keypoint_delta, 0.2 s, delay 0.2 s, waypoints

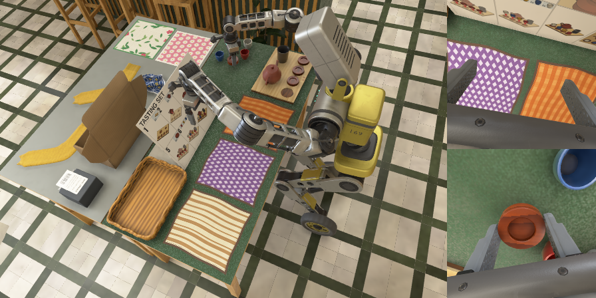R -62 1133 1233, 0 100 0, -25 -1 97, 57. L -187 966 774, 0 100 0, 41 0 91, 110. Base. Camera 1186, -8 85 52, 100 10 0

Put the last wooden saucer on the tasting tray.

R522464478499499503502500494 L500500500 B499500500
